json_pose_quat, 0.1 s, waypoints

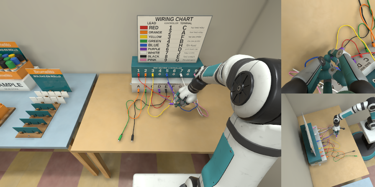R 526 -38 957, 9 28 -96, 100 -3 9, 18, tips 0 25 105, 11 -4 147, 9 12 147, 5 -10 125, 23 10 79. Base. Head 0 45. Camera 23 186 1557, 71 0 -71, 0 -100 0
{"arm": {"position": [0.526, -0.038, 0.957], "rotation": [0.067, -0.707, -0.692, -0.132], "gripper": 0.018, "thumb": [0.000, 0.025, 0.105], "index": [0.011, -0.004, 0.147], "middle": [0.009, 0.012, 0.147], "ring": [0.005, -0.010, 0.125], "little": [0.023, 0.010, 0.079]}, "base": [0.000, 0.000, 0.000], "head": [0.001, 0.785]}

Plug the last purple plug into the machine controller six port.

{"arm": {"position": [0.541, -0.048, 0.972], "rotation": [0.047, -0.807, -0.568, -0.152], "gripper": 0.024, "thumb": [0.000, 0.028, 0.100], "index": [0.007, 0.003, 0.144], "middle": [0.012, 0.005, 0.145], "ring": [0.013, -0.016, 0.112], "little": [0.021, 0.007, 0.092]}, "head": [-0.007, 0.791]}
